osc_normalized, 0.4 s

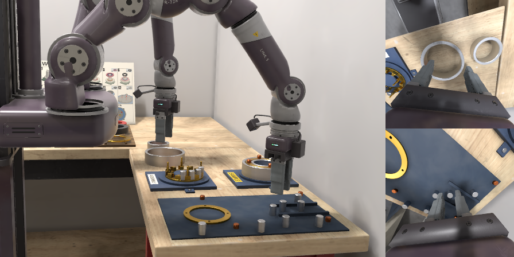R 516 -232 60, 0 1 -100, 71 71 1, 28. L 309 236 80, 0 0 -100, 41 91 0, 73. Base. Camera 108 -1194 390, 20 96 -19, 98 -19 4

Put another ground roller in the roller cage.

[0.023, -0.025, -0.047, 0.000, 0.000, 0.000, 0.41, 0.000, 0.000, 0.000, 0.000, 0.000, 0.000, -0.56, 0.000, 0.000, 0.000]
